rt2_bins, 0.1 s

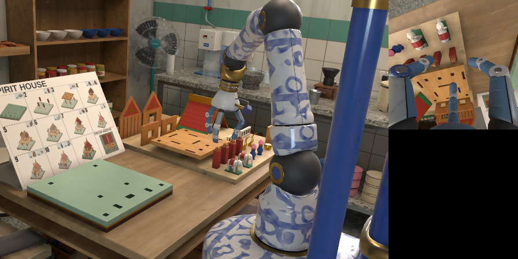R 404 -281 133, 10 1 -100, 71 70 8, 72, tips 0 -50 147, 36 20 147, -36 20 147. Base. Camera -197 866 555, 49 -81 -30, -84 -54 8

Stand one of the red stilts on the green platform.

0 128 128 122 128 128 128 162 128 132 128 126 127 128 130 127 128 128 128 128
